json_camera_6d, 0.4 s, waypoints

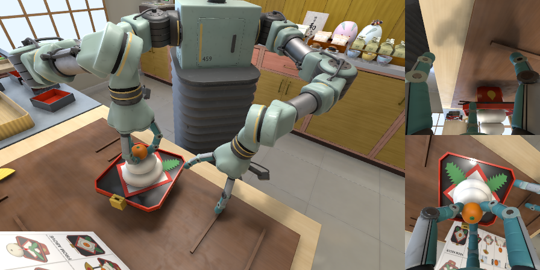R -157 42 493, -5 77 64, 79 42 -44, 33, tips 0 -26 145, 23 11 146, -18 13 146. L 30 128 568, -40 63 67, 15 76 -63, 142, tips 0 82 147, 71 -41 147, -72 -41 146. Base. Camera 515, 5 -77 -63
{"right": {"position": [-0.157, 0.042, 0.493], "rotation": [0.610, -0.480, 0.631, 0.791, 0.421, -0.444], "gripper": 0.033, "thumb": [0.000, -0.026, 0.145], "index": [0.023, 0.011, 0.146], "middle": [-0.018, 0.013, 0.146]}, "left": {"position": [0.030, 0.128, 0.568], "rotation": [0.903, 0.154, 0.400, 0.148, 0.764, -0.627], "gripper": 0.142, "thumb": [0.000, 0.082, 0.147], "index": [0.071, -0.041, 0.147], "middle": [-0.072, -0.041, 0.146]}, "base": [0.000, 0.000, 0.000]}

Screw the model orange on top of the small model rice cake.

{"right": {"position": [-0.157, 0.045, 0.496], "rotation": [0.720, -0.408, 0.562, 0.692, 0.476, -0.542], "gripper": 0.018, "thumb": [0.002, 0.006, 0.127], "index": [-0.027, 0.001, 0.109], "middle": [0.016, -0.018, 0.113]}, "left": {"position": [0.027, 0.125, 0.569], "rotation": [0.904, 0.157, 0.397, 0.143, 0.764, -0.629], "gripper": 0.141, "thumb": [0.000, 0.082, 0.147], "index": [0.071, -0.041, 0.147], "middle": [-0.083, -0.049, 0.139]}, "base": [0.000, 0.000, -0.001]}
